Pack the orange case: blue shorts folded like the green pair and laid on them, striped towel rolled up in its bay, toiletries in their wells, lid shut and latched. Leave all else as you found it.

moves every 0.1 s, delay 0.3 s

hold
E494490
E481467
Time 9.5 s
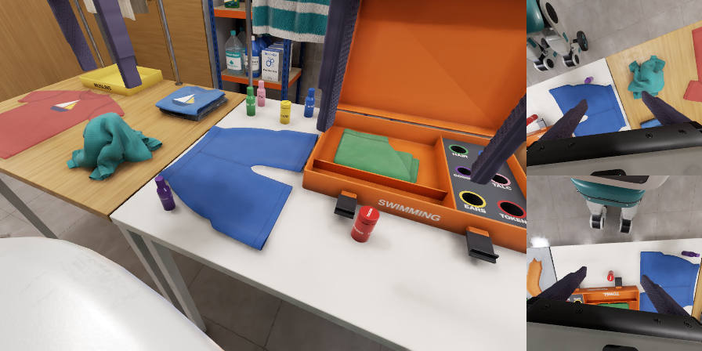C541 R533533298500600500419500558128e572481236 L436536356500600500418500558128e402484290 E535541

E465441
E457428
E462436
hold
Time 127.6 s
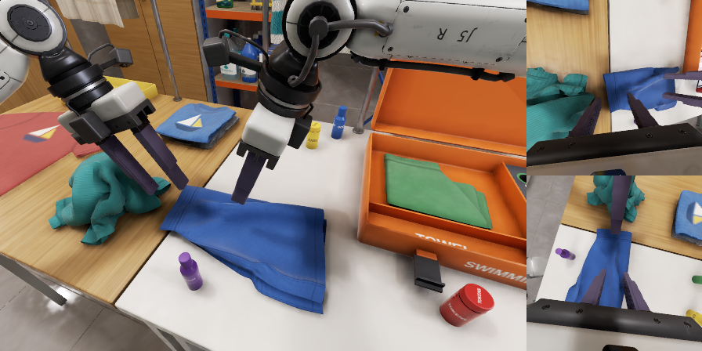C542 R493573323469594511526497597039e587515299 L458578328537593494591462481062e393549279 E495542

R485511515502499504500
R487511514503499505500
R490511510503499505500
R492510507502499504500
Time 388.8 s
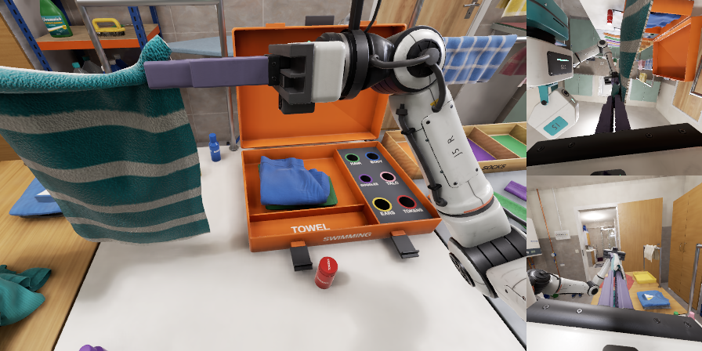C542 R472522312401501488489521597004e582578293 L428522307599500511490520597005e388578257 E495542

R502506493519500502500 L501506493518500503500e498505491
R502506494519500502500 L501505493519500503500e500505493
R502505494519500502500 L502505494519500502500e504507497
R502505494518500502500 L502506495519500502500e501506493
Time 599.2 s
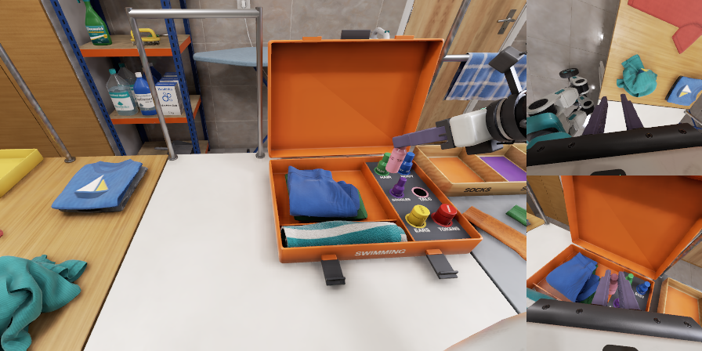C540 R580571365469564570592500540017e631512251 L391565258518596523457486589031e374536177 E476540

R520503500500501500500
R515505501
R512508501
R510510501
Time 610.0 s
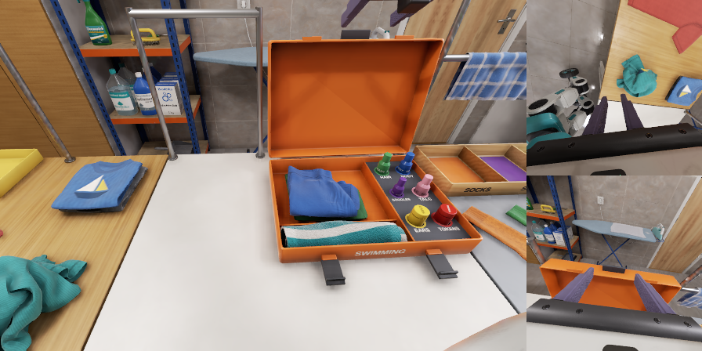C540 R558519403496550587600499505095e604485283 L391565258518596523457486589031e374537177 E476540

R500475500e499479500 L500474500e499480503
R500478500e500480500 L500478500e500480502
R500480500e500480500 L500481500e500480500
R500480500e500480500 L500480500e500480499
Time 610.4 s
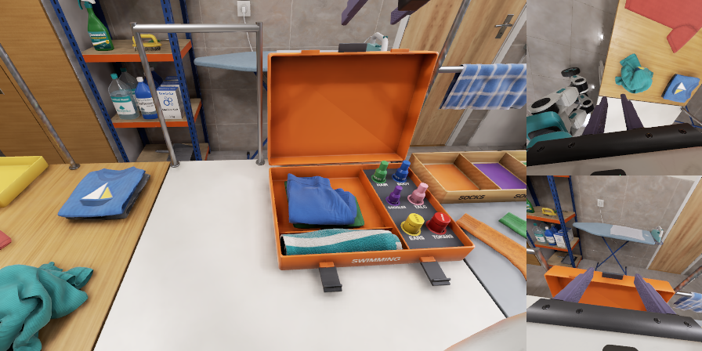C540 R558518403496550587600499505095e604486283 L391563258518596523457486589031e374537177 E476540

R500480500e500480500 L500480500e500480500
R500484500e500481501 L500483500e501480498
R500491500e501485501 L500491500e501484496
hold
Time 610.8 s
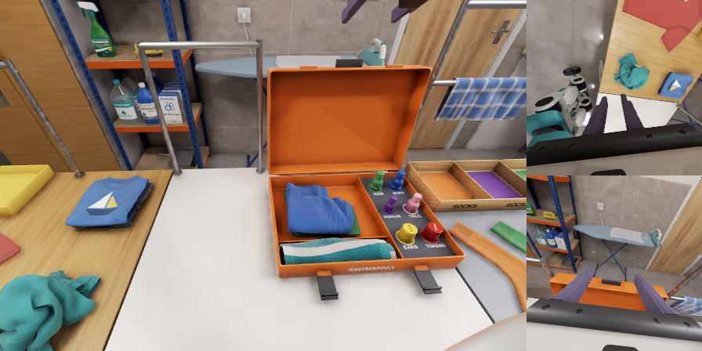C540 R558518403496550587600499505095e604486283 L391563258518596523457486589031e374538178 E476540

L500500500
hold
hold
hold
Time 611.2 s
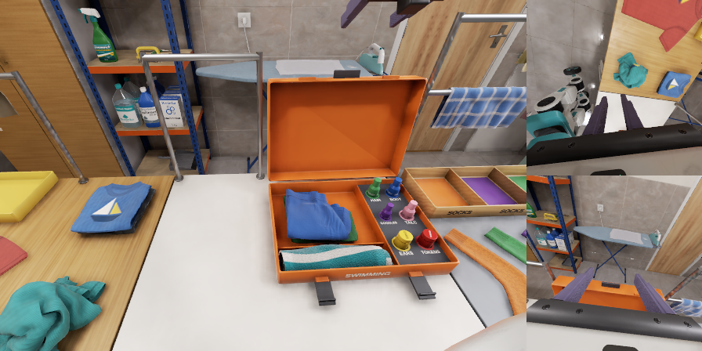C540 R558520403496550587600499505095e604485283 L391565258518596523457486589031e374536177 E476540

B499500496
B497500485
B493500469
R502500499 B490500454
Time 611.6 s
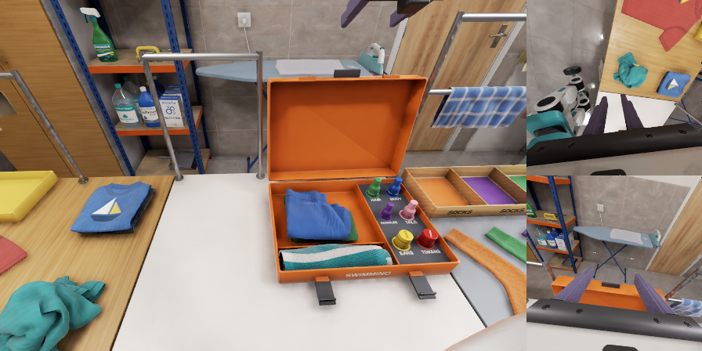C540 R558520403496550587600499505095e604486283 L391565258518596523457486589031e374537177 E476540

R503500499 L501499500 B487501443
L501500501 B485501436
R501499499 B485501433
B486501434
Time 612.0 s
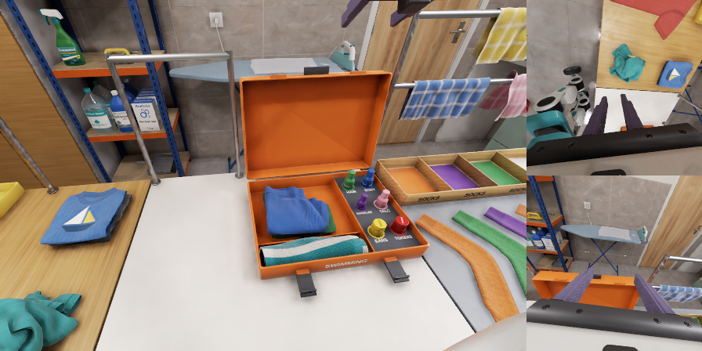C540 R558520402496550587600499505095e602486285 L391565258518596523457486589031e375537174 E476540

B487501440
R499501501499501500500 B488501449
B491500462
R498499500500500500500 L499500499 B495500478
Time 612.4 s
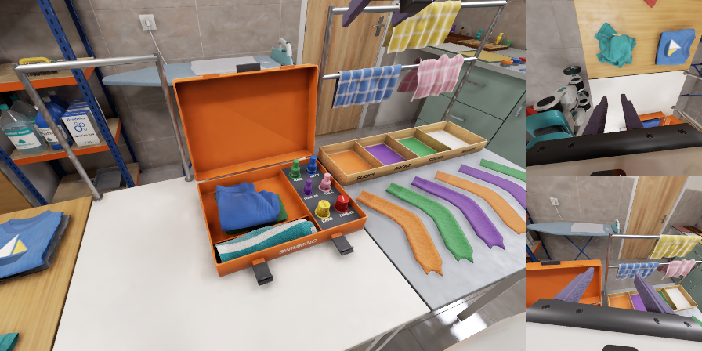C540 R558519402495550587600500506095e603486285 L392565258518596523457486589031e374537175 E476540

R498500501 B499500492
R497500501 L499500500
L499500500
hold
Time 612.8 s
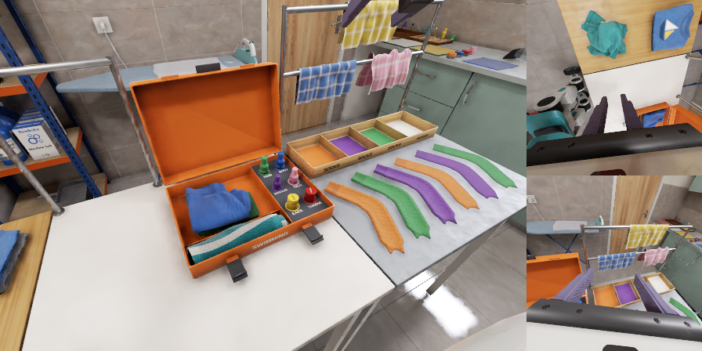C540 R558519402495550586600500505095e604486283 L391565258518596523457486589031e374537177 E476540

hold
hold
hold
hold
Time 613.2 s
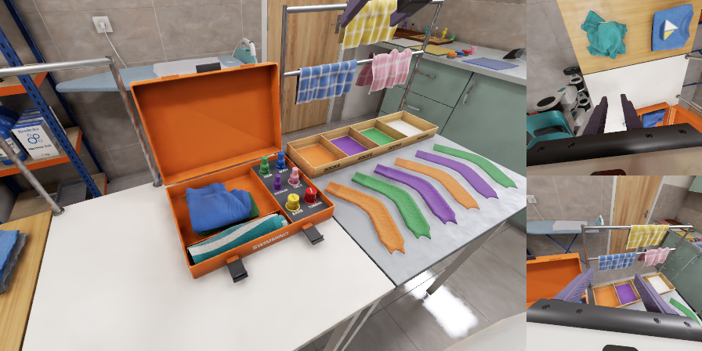C540 R558519403496550586600500505095e604485283 L391565258518596523457486589031e374537177 E476540

R501500500
R503501499500499502500
R505502498499498503500e508504496
R507502498499497505500e509504494
R509502497499497506500e513508493
R510503497499496508500e516512492
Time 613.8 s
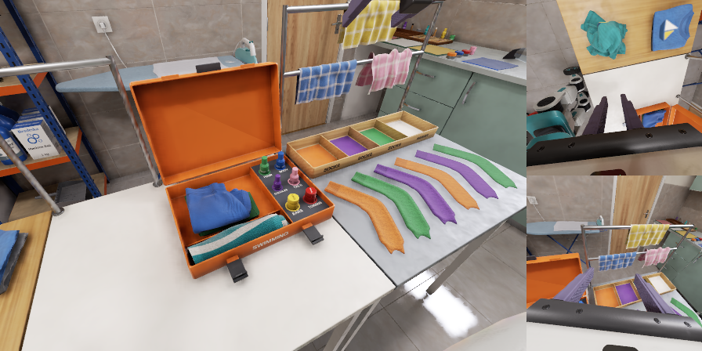C540 R559520402494550586600502506095e605486283 L391565258518596523457486589031e374537177 E476540

R509502497500494510500e518514491
R509501497501494512500e520517490
R508500497503494513500e520520490
R506498497504493515500e521524491
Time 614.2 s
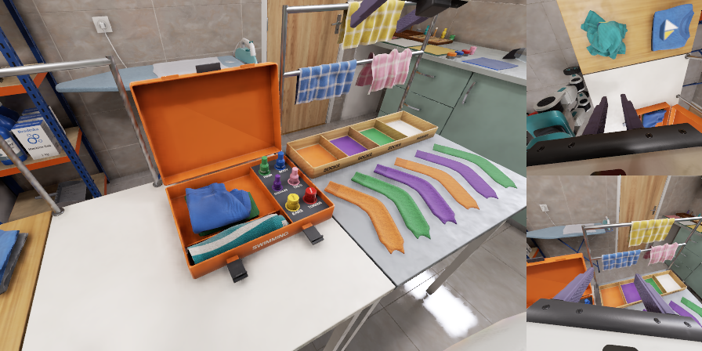C540 R562521401483550585598513512095e611490279 L391565258518596523457486589031e374537177 E476540

R504496498506493517500e521528493
R504493501508493518500e519531495
R503492503509494519500e517535498
R503490505510496520500e514537502
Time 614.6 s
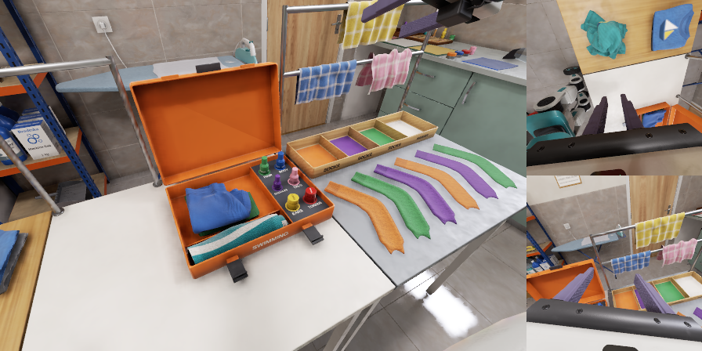C540 R566520400464540584591533523095e620499275 L391565258518596523457486589031e374537177 E476540

R502489508511498520500e511537504
R501490511511501520500e507538509
R498494514510503520500e503539513
R494498516508504519500
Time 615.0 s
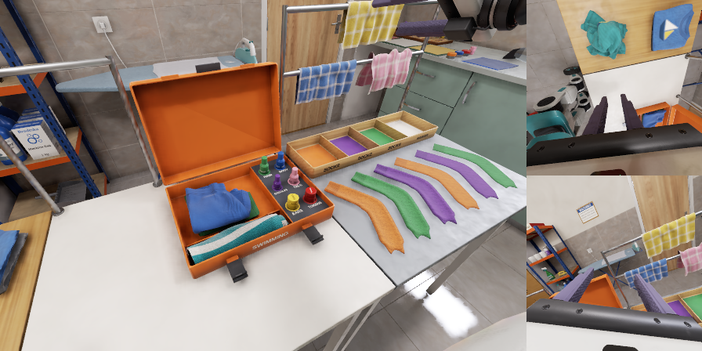C540 R567516401449514585576554537095e628515274 L391565258518596523457486589031e374537177 E476540

R489503518505505517500
R482507519502505514500
R474513520499505510500e484530530 Le500501500
R460515521496505507500e478522535
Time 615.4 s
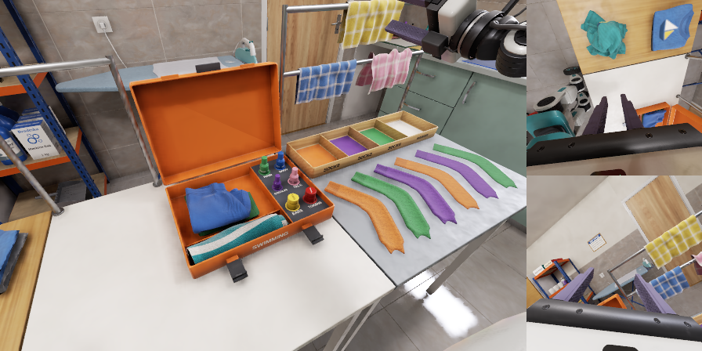C540 R565514408453487587559569542095e629531280 L391565258518596523457486589031e374537177 E476540

R448520517493503503500e474512537
R441522511492501497500 Le500500499
R438519505492499492500
R435517500493497488500
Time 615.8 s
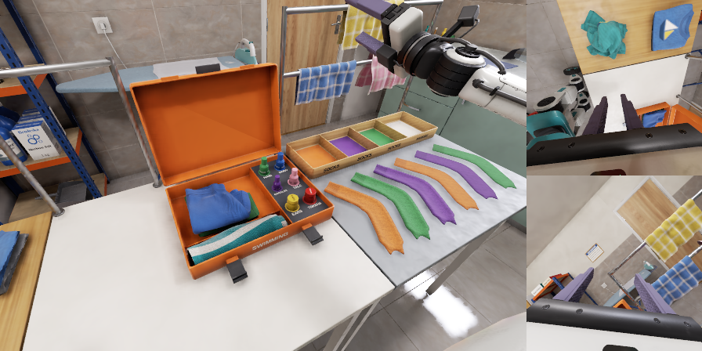C540 R551521417461484591551578536095e622544293 L391565258518596523457486589031e374537177 E476540

R433515496495496483500
R435512491497495480500
R440509487498494478500e469480521 Le500501500
R446507484499494477500e471475517 Le500502500
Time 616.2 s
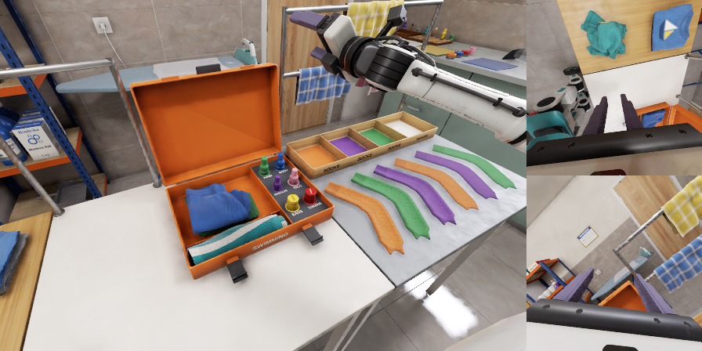C540 R527529419459497591559575529095e609544307 L391566258518596523457486589031e374538177 E476540

R452506482500494477500e471474514
R459506482501494478500e473476509 Le500499499
R467504483501494479500e477476507
R474503483501495480500e480476504
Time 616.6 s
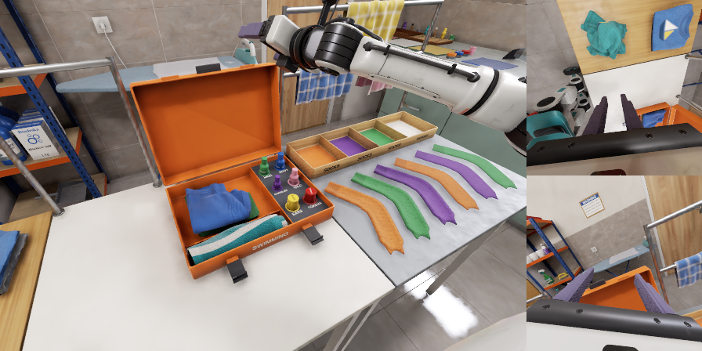C540 R497533412453517587580550533095e595536317 L391565258518596523457486589031e374537177 E476540

R480503485502496481500e483479502
R484503488502497484500e484482501
R489502490502497487500e488485500
R492501492501498489500e492488499
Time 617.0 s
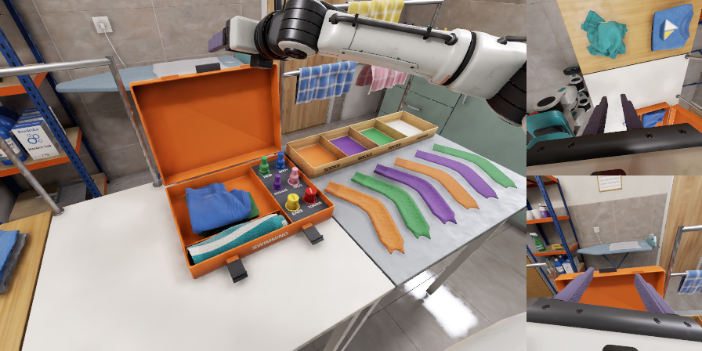C540 R483535405454530584589521541095e584525321 L391565258518596523457486589031e374537177 E476540

R495500494501499493500e494490499
R497500497500499496500e497494499
R499500499
hold
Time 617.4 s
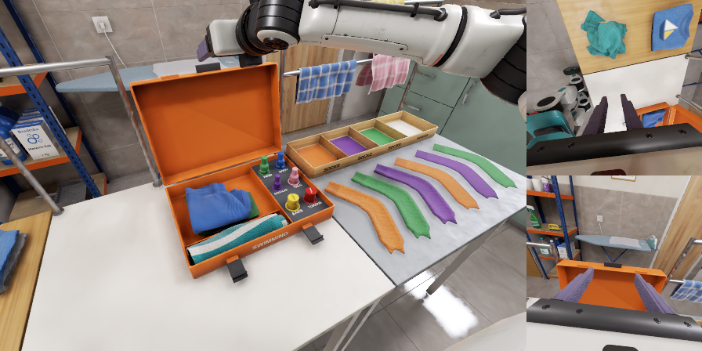C540 R478535401458537583590502545095e578518321 L391565258518596523457486589031e374537177 E476540

R500500500500500500500
hold
R500501501500500500497
R496504509500500500497
R490508519
R487511524
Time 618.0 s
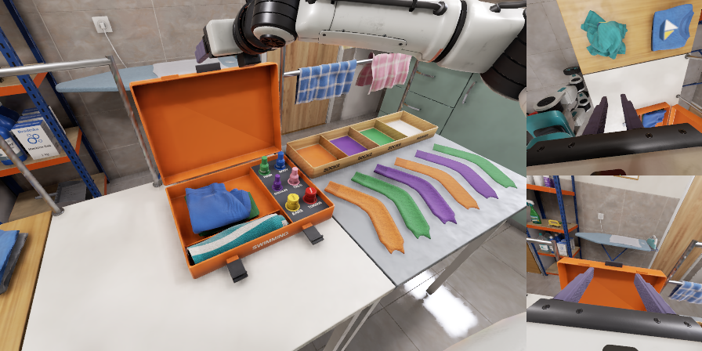C540 R478535400458538583589500545095e577516321 L391565258518596523457486589031e374537177 E476540

R487511524
R488509522
R489509521
R490509520
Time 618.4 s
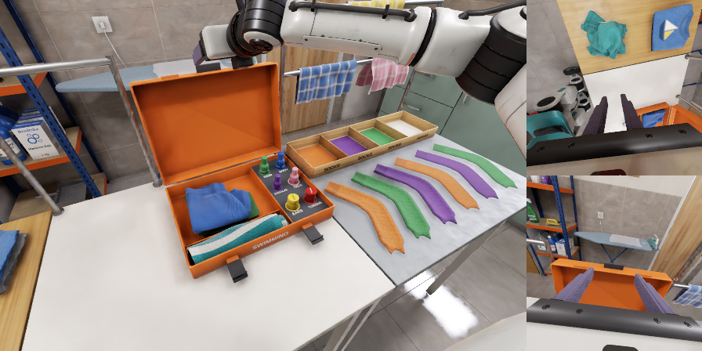C540 R474539408458538582589500545095e572518323 L391565258518596523457486589031e374537177 E476540

R490509519501500500496
R491507518
R492508516
R492507515
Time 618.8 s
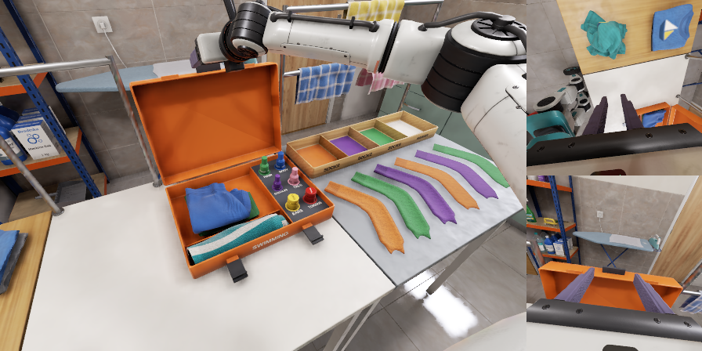C540 R469543418458538583589500545089e563521324 L391565258518596523457486589031e374537177 E476540

R492507514500500500497
R493507513
R494506513
R494506512
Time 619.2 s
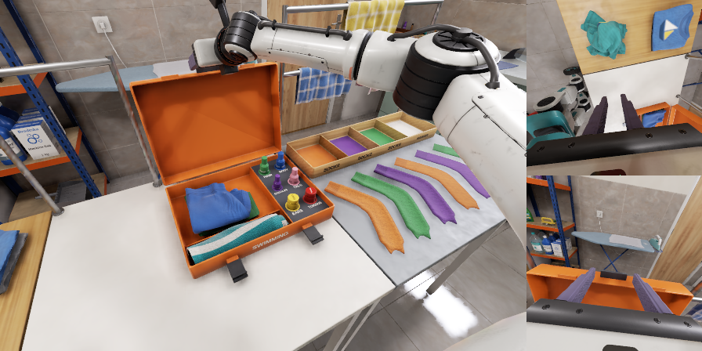C540 R465547425458538583589500545085e555524325 L391565258518596523457486589031e374537177 E476540

R495505510
R497503506
hold
hold
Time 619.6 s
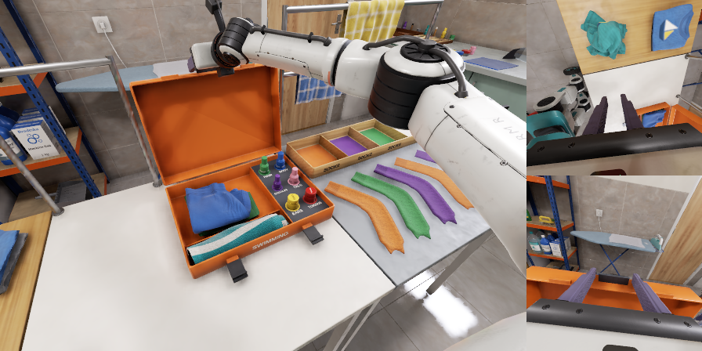C540 R462550431458538583589499545085e547527325 L391565258518596523457486589031e374537177 E476540

R500500501500500500495
hold
hold
hold
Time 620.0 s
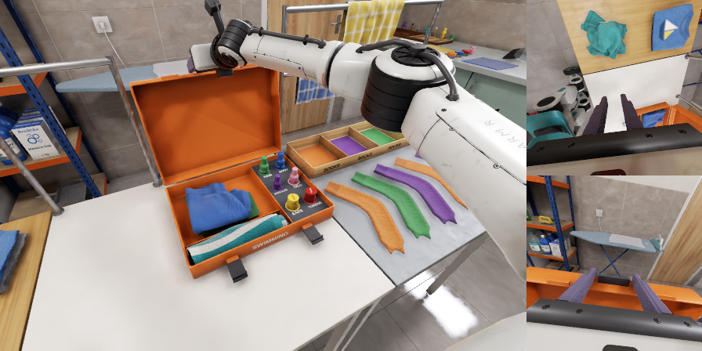C540 R461550432458538583589499545085e544528325 L391565258518596523457486589031e374537177 E476540

R500500499500500500495
hold
hold
R500500501500500500495
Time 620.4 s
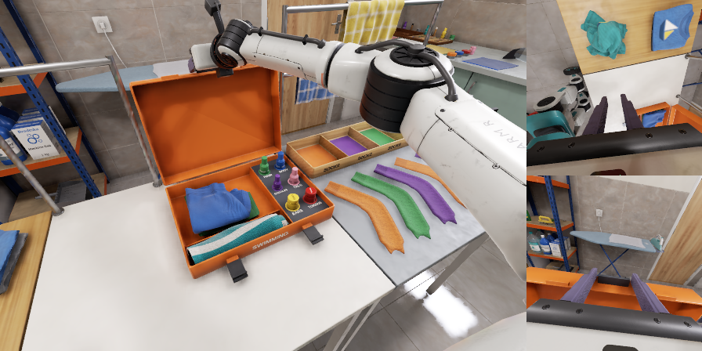C540 R461550432458538583589499545076e544528325 L391565258518596523457486589031e374537177 E476540

hold
R500500500
R500500499500500500495
hold
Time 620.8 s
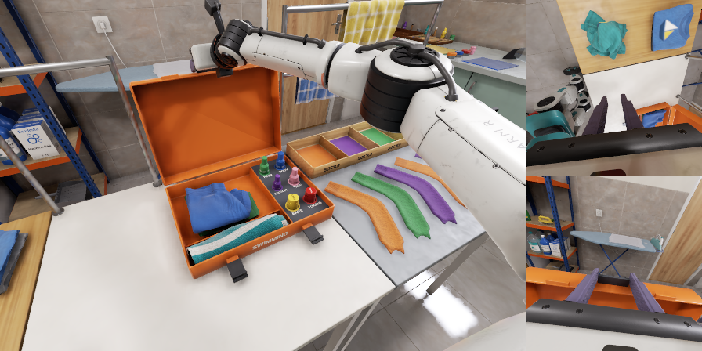C540 R461550432458538583589499545070e544528325 L391565258518596523457486589031e374537177 E476540

R500500500500500500495
hold
hold
hold
hold
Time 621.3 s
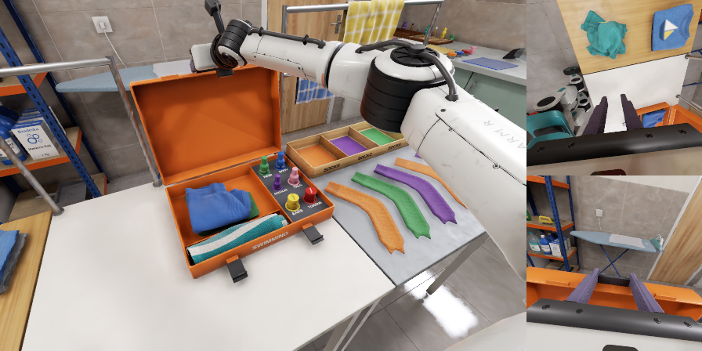C540 R461550432458538583589499545070e544528325 L391565258518596523457486589031e374537177 E476540

R502498496501500501500
R503497493
R505497491
R506496488500500500500
R507495485501500501500e520493501
R508495483502500501500e522493500
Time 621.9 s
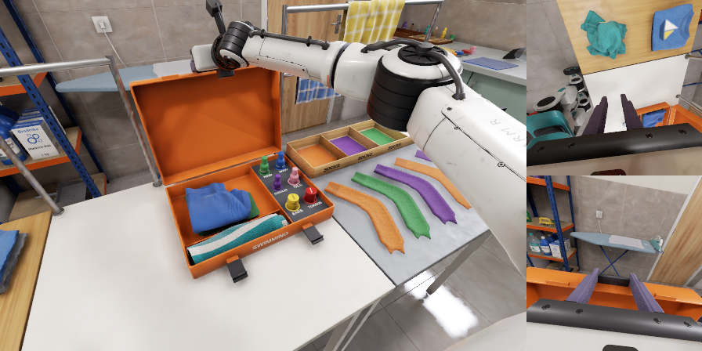C540 R462550431458536583589500545070e547527325 L391565258518596523457486589031e374537177 E476540

R510495480
R511496479501500500500
R510496479502500501500
R510497480
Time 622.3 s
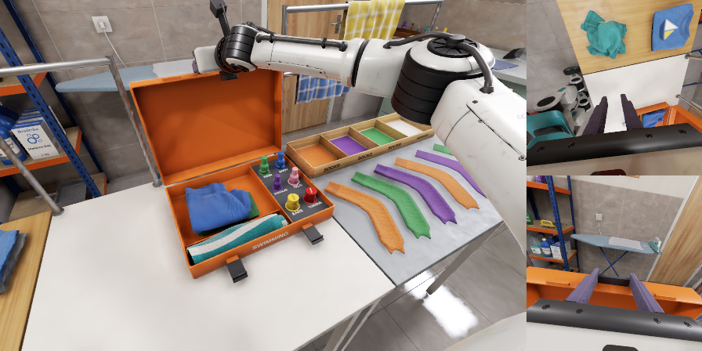C540 R465548424458534584589500545070e556525325 L391565258518596523457486589031e374537177 E476540

R510497480501500500500
R510498480501500501500
R510498480502500501500
R510499480
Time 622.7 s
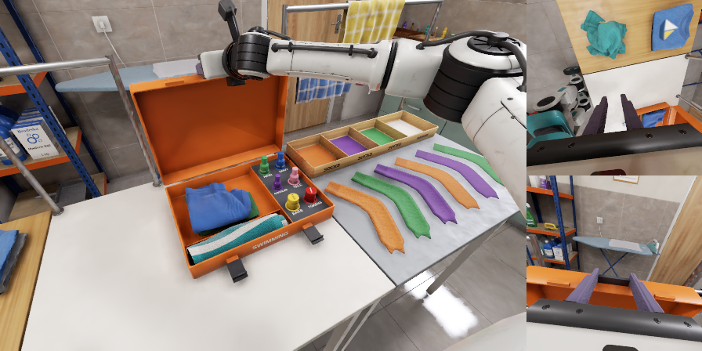C540 R469547416457531585589500545070e566525325 L391565258518596523457486589031e374537177 E476540

R510500480501500500500
R510500480501500501500
R509501481501500501500
R509501482501500500500
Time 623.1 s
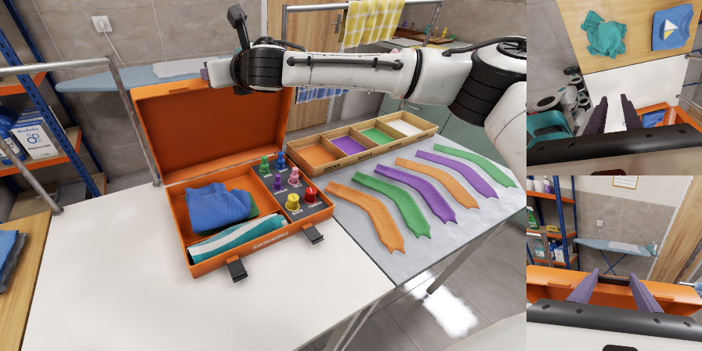C540 R474547407457528586589500545070e574526324 L391565258518596523457486589031e374537177 E476540

R508502482501500501500
R508502483501500501500
R507501485
R506501486500500500500
